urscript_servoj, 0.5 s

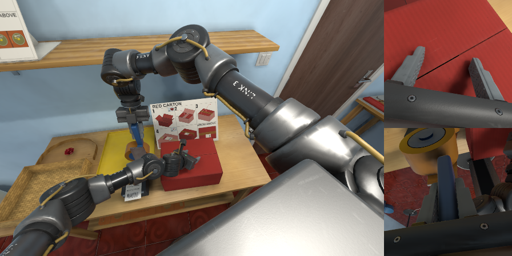R joints 102 -4 -118 59 -70 44 -6, 559 -15 352, -29 16 -94, -34 -94 -5, 22. L joints 55 -4 -97 78 -20 -35 -105, 474 -225 160, 36 -65 -67, -87 -48 0, 65. Torso joints 923. Base. Head -28 48. Camera 119 -34 818, 59 -31 -74, -47 -88 0
servoj([1.7810, -0.0668, -2.0544, 1.0273, -1.2250, 0.7701, -0.1047]) # right
rq_move(204) # right
servoj([0.9645, -0.0751, -1.6947, 1.3597, -0.3422, -0.6144, -1.8298]) # left
rq_move(104) # left
set_torso([0.923])
set_base([0.000, 0.000, 0.0000])
set_head([-0.4866, 0.8362])

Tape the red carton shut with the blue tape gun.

servoj([1.7229, -0.0312, -2.0631, 1.0644, -1.2277, 0.7051, -0.1078]) # right
rq_move(254) # right
servoj([0.9605, -0.0807, -1.7048, 1.3437, -0.3393, -0.6083, -1.8307]) # left
set_torso([0.925])
set_base([0.000, 0.000, -0.0001])
